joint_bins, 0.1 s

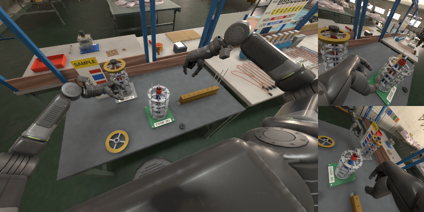R joints 46 77 -30 111 98 -70 -16, 419 -331 342, 3 4 -100, 71 70 5, 12, tips 15 28 125, 15 65 126, 7 43 74, -10 40 66, -21 39 59. L joints 51 32 -52 83 101 -52 14, 499 14 242, -41 -71 -58, -87 50 0, 29, tips 15 -16 125, 15 -76 125, 6 -44 74, -10 -40 66, -21 -39 60. Torso joints 344. Base. Head -21 54. Camera 64 -28 685, 53 -21 -82, -36 -93 0

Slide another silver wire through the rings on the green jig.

125 132 130 115 134 128 115 30 128 128 128 128 128 128 128 128 128 128 128 128 128 128 128 128 128 128 128 128 128 128 76 128 128 128 128 128 128 128 128 128 128 128 128 128 128 128 128 128 128 128 128 128
